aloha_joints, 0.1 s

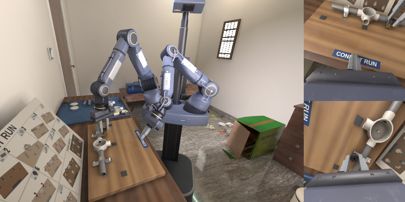R joints -4 32 -32 103 -3 41 93, 434 -359 59, 0 0 -100, 92 -38 0, 26. L joints -81 73 -47 115 -39 -32 64, 414 -149 35, 50 -46 -73, -67 -74 1, 0. Torso joints 533. Base. Camera 1002 16 478, -91 -19 -36, -22 98 4
[-1.415, 1.282, -0.818, 2.012, -0.674, -0.552, 1.115, 0.00, -0.073, 0.562, -0.554, 1.795, -0.060, 0.716, 1.616, 0.24, 0.533, 0.000, 0.000, 0.000]

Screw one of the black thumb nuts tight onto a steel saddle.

[-1.391, 1.291, -0.789, 2.006, -0.712, -0.522, 1.130, 0.00, -0.117, 0.578, -0.619, 1.792, 0.002, 0.719, 1.818, 0.14, 0.532, 0.000, 0.000, 0.000]
